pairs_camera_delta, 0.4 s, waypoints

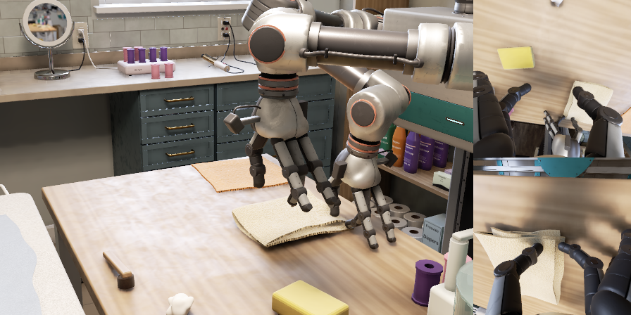R 211 115 1167, -14 87 48, 56 47 -69, 24, tips 0 -24 145, 23 103 129, 0 17 146, -23 101 130. L 61 46 925, -1 95 31, -56 -26 79, 68, tips 0 44 145, 23 -100 131, 0 -43 147, -23 -100 131. Base. Camera 506, 1 -95 -32

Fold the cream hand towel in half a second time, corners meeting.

R: position x=+4 y=+3 z=-4 rotation rx=+0.0 ry=+0.0 rz=-0.1 grip=-24 thumb thumb_x=+0 thumb_y=+24 thumb_z=-9 index index_x=+0 index_y=-6 index_z=+5 middle middle_x=+0 middle_y=-32 middle_z=-16 ring ring_x=+0 ring_y=-7 ring_z=+6 | L: position x=+0 y=+0 z=+0 grip=-1 index index_x=+0 index_y=-3 index_z=-3 middle middle_x=+0 middle_y=+0 middle_z=+0 ring ring_x=+0 ring_y=-3 ring_z=-3 | base forward=+0 left=+0 turn_left=+0.0
